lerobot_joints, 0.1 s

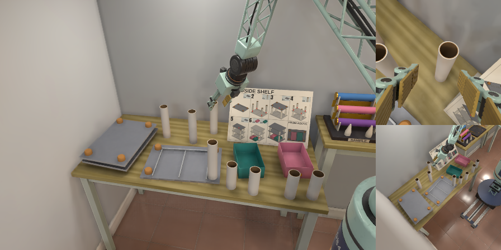R joints 53 47 115 -3 -16 2, 570 -709 229, 36 -45 -82, -79 -61 -1, 76. Torso joints 218. Base. Camera 417 496 876, 22 -82 -54, -97 -23 -5
{"j1.pos": 53.0, "j2.pos": 46.9, "j3.pos": 114.5, "j4.pos": -2.8, "j5.pos": -16.5, "j6.pos": 2.4, "grip.pos": 43, "t1.pos": 218.5, "forward.pos": 0.0, "left.pos": 0.0, "turn_left.pos": 0.0}

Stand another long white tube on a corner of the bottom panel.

{"j1.pos": 53.5, "j2.pos": 48.1, "j3.pos": 111.4, "j4.pos": 0.5, "j5.pos": -13.7, "j6.pos": -0.5, "grip.pos": 43, "t1.pos": 218.5, "forward.pos": 0.0, "left.pos": 0.0, "turn_left.pos": 0.0}
